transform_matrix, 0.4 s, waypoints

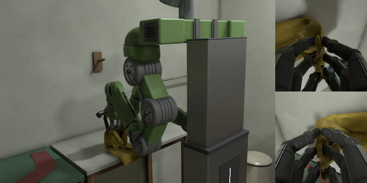R 440 31 135, 44 15 -88, -89 -5 -45, 0, tips 18 -8 148, 18 8 149, -18 8 148, -18 -6 148. L 436 124 136, 44 -16 -88, 89 -6 46, 2, tips 19 6 146, 18 -12 147, -18 -7 148, -18 8 148. Base. Camera -649 823 579, 76 -62 -20, -64 -77 -4
right matrix: 0.110 -0.891 0.441 0.440 -0.987 -0.047 0.152 0.031 -0.115 -0.453 -0.884 0.135; gripper: 0.000; thumb: 0.018 -0.008 0.148; index: 0.018 0.008 0.149; middle: -0.018 0.008 0.148; ring: -0.018 -0.006 0.148
left matrix: 0.127 0.887 0.444 0.436 0.985 -0.060 -0.162 0.124 -0.117 0.458 -0.881 0.136; gripper: 0.002; thumb: 0.019 0.006 0.146; index: 0.018 -0.012 0.147; middle: -0.018 -0.007 0.148; ring: -0.018 0.008 0.148
base: 0.000 0.000 0.000

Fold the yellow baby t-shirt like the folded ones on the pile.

right matrix: 0.090 -0.939 0.333 0.465 -0.991 -0.050 0.127 0.030 -0.103 -0.341 -0.934 0.159; thumb: 0.018 0.027 0.124; index: 0.018 -0.040 0.110; middle: -0.018 -0.037 0.112; ring: -0.018 0.040 0.110
left matrix: 0.114 0.936 0.334 0.461 0.988 -0.073 -0.134 0.127 -0.102 0.345 -0.933 0.158; gripper: 0.000; thumb: 0.018 -0.025 0.125; index: 0.018 0.033 0.115; middle: -0.018 0.038 0.112; ring: -0.018 -0.038 0.112
